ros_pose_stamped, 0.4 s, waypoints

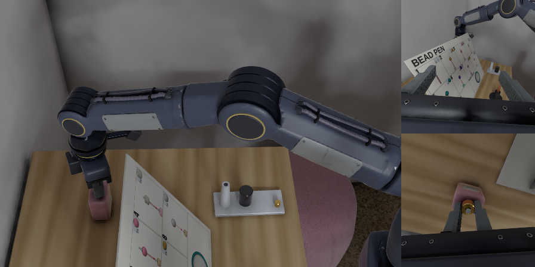R 609 -425 88, 2 0 -100, -26 97 0, 21. L 408 92 292, 26 -96 -13, -97 -26 0, 110. Camera 485 271 1046, -8 -64 -76, -99 12 0
right_pose: {position: {x: 0.6091, y: -0.4252, z: 0.0878}, orientation: {x: -0.131, y: 0.991, z: 0.000, w: 0.009}}
right_gripper: {position: 0.0212}
left_pose: {position: {x: 0.4082, y: 0.0922, z: 0.2921}, orientation: {x: 0.595, y: -0.458, z: 0.524, w: 0.402}}
left_gripper: {position: 0.1100}

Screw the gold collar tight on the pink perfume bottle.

right_pose: {position: {x: 0.6092, y: -0.4250, z: 0.0876}, orientation: {x: -0.132, y: 0.991, z: 0.001, w: 0.010}}
right_gripper: {position: 0.0366}
left_pose: {position: {x: 0.4082, y: 0.0923, z: 0.2921}, orientation: {x: 0.595, y: -0.458, z: 0.523, w: 0.402}}
